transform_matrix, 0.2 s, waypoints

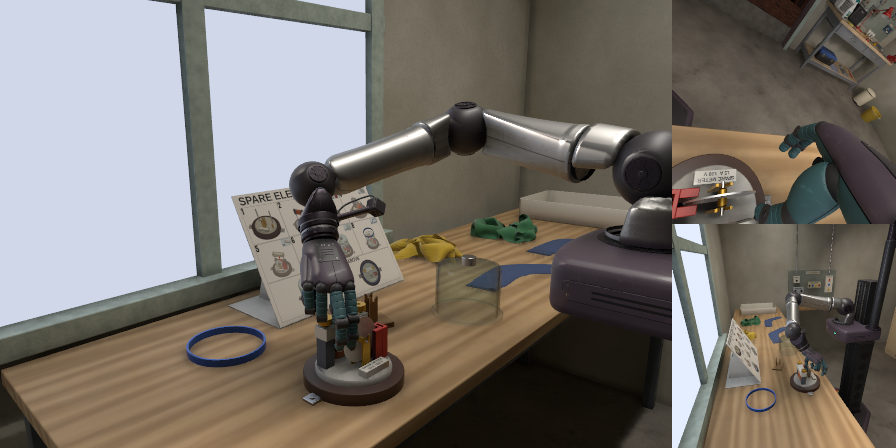R 383 335 116, 0 0 -100, -84 54 -1, 69, tips 22 7 125, 24 90 126, 6 90 125, -10 40 66, -21 39 60. Base. Camera -126 844 439, 69 -69 -21, -71 -71 -2
matrix: -0.538 -0.843 0.004 0.383 -0.843 0.538 -0.004 0.335 0.002 -0.005 -1.000 0.116; gripper: 0.069; thumb: 0.022 0.007 0.125; index: 0.024 0.090 0.126; middle: 0.006 0.090 0.125; ring: -0.010 0.040 0.066; little: -0.021 0.039 0.060
base: 0.000 0.000 0.000

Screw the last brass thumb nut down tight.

matrix: -0.537 -0.844 0.004 0.388 -0.844 0.537 -0.003 0.350 0.000 -0.005 -1.000 0.116; gripper: 0.067; thumb: 0.016 0.008 0.125; index: 0.024 0.091 0.125; ring: -0.010 0.040 0.065
